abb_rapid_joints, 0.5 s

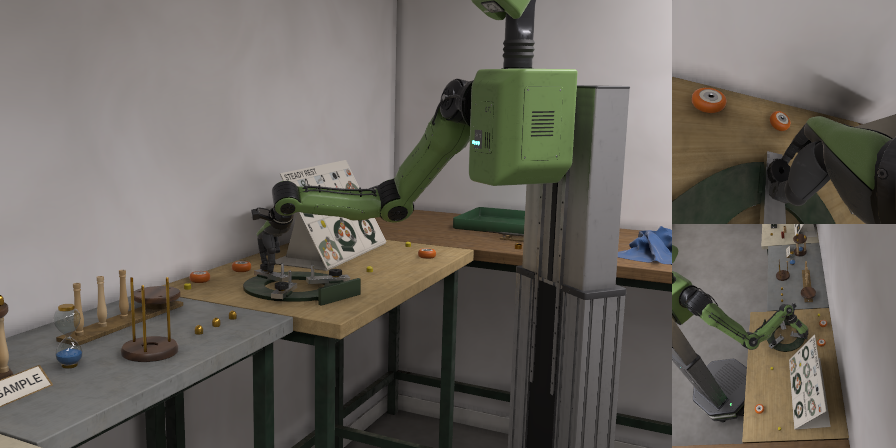R joints 12 37 85 -93 80, 459 -514 39, 0 0 -100, 5 -100 0, 18, tips 16 23 125, 15 66 125, 7 45 69, -10 42 62. Torso joints 812. Base. Camera 1032 1471 537, -35 -92 -18, -93 36 1
MoveAbsJ [12.4,37.4,84.6,-93.0,80.4], vmax, fine, tool0;
g_MoveTo 17.6;
Set_thumb [15.8,22.8,124.7];
Set_index [14.9,66.2,125.1];
Set_middle [6.5,44.6,69.2];
Set_ring [-10.1,41.8,61.8];
Set_torso [812.1];
Set_base [0.0,0.0,0.0];

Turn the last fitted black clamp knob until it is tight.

MoveAbsJ [12.6,37.4,84.5,-93.1,80.3], vmax, fine, tool0;
g_MoveTo 19.0;
Set_thumb [-1.0,24.3,124.3];
Set_index [30.6,67.2,125.2];
Set_middle [6.5,44.6,68.4];
Set_ring [-10.0,41.7,61.9];
